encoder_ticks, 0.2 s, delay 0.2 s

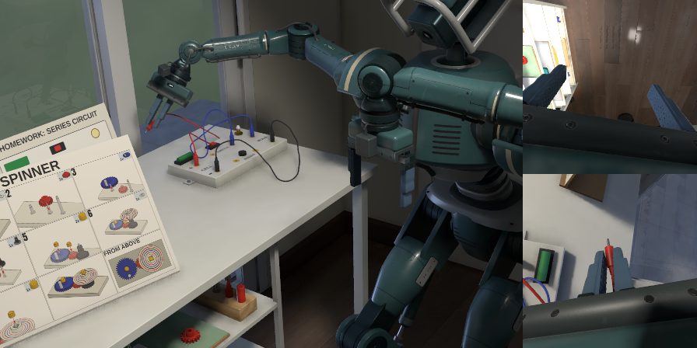R joints 62 108 -67 76 -63 54 -77, 365 -711 912, 62 -7 -78, 49 -75 45, 11. L joints 122 37 -95 105 -62 97 -111, 396 129 1006, 0 0 -100, 0 100 0, 110. Torso joints 260. Base. Camera 1313 989 1615, -55 -72 -41, -78 63 -6
2754,3273,1289,2913,1333,2660,1176,11,3432,2469,964,3246,1343,3149,783,110,260,0,0,2048

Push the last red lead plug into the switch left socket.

2666,3396,1438,3205,1017,2761,1092,0,3431,2470,963,3248,1341,3147,783,110,262,0,0,2048
